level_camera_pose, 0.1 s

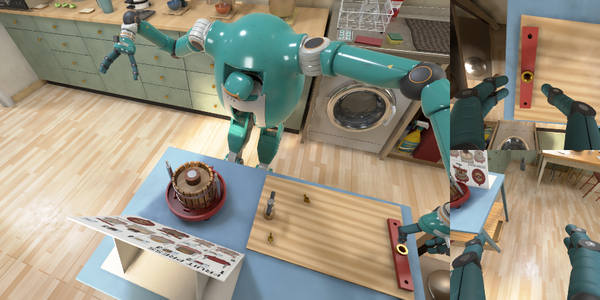R -480 517 948, -26 65 -71, -96 -16 21, 126, tips 0 -75 146, 12 74 147, -12 74 147. L 507 698 267, 0 100 1, -96 0 28, 53, tips 0 36 145, 12 -35 146, -12 -35 146. Base. Camera 1581, -3 73 68, 100 5 0
R380629487474565429404484521126t500500500i500500500m500500500 L627674317500600501404500528053t500500500i500500500m500500500 B500500500

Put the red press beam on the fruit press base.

L627680317501600501404500528054
